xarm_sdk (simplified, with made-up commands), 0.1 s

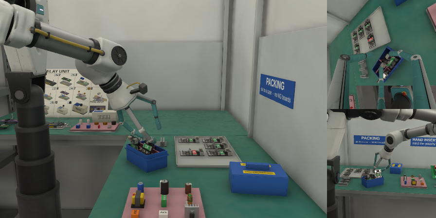R 473 -191 908, 49 38 -79, -63 -48 -62, 53, tips 0 -32 199, 29 16 200, -29 16 199. Camera 522 -1037 1162, -1 98 -20, 100 1 0
arm.set_servo_cartesian([473.0, -191.4, 908.3, -142.0, 0.3, -52.7])
arm.set_gripper_position(256)
arm.move_thumb(0.0, -32.0, 199.3)
arm.move_index(29.0, 16.1, 199.9)
arm.move_middle(-29.1, 15.6, 199.3)

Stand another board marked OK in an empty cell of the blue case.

arm.set_servo_cartesian([464.3, -198.1, 901.2, -142.0, 0.2, -52.8])
arm.set_gripper_position(241)
arm.move_thumb(0.0, -31.8, 199.3)
arm.move_index(26.6, 15.6, 199.6)
arm.move_middle(-26.6, 15.5, 199.7)
